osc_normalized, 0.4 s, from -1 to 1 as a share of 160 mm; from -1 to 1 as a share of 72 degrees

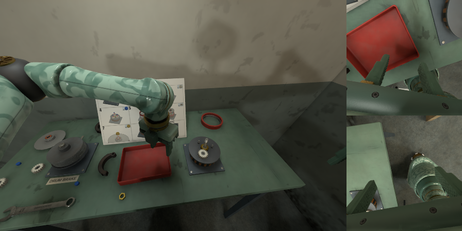R 319 -356 234, 0 -1 -100, -92 -38 1, 110. L 403 98 135, 1 0 -100, -34 -94 0, 56. Base. Camera 175 14 484, 76 13 -64, 17 -99 0

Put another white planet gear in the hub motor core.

[0.000, 0.000, 0.000, 0.000, 0.000, 0.000, -1.00, -0.155, 0.553, -0.009, -0.004, 0.006, 0.022, -0.01, 0.000, 0.000, 0.000]
